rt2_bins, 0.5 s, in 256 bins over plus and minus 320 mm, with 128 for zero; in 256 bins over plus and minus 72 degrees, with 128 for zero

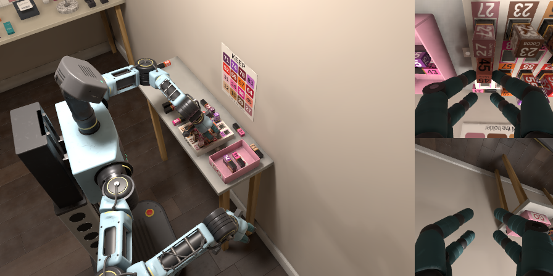R 373 -433 186, 41 22 -88, -48 88 0, 27, tips 19 -22 131, 19 21 131, -19 21 131, -19 -21 131. L 494 32 87, 45 3 -89, -11 99 -2, 18, tips 19 17 131, 19 -17 131, -19 -17 131, -19 17 131. Base. Camera 123 -836 1228, 23 58 -78, 91 -42 -4

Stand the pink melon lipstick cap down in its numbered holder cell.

0 128 128 128 128 128 128 194 128 128 128 128 128 128 128 128 128 128 128 128 128 128 128 128 128 128 213 128 129 128 128 127 128 128 127 128 128 129 128 128 128 128
